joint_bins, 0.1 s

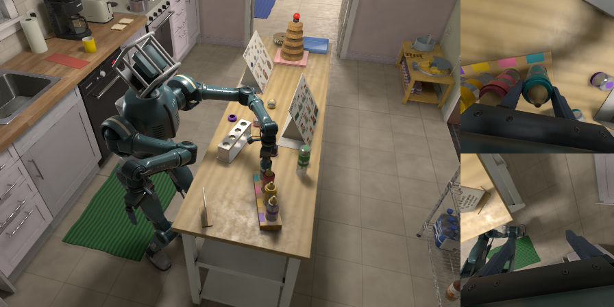R joints 86 -24 63 115 82 114 78, 349 -395 254, 0 -1 -100, 16 -99 1, 110. L joints 86 34 -84 77 -94 93 57, 551 199 138, 0 0 -100, -25 97 0, 55. Torso joints 372. Base. Camera 1091 -897 1297, -42 61 -67, 83 56 0

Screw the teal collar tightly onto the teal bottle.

128 128 128 128 128 128 128 255 128 128 127 128 128 128 89 100 128 128 128 128
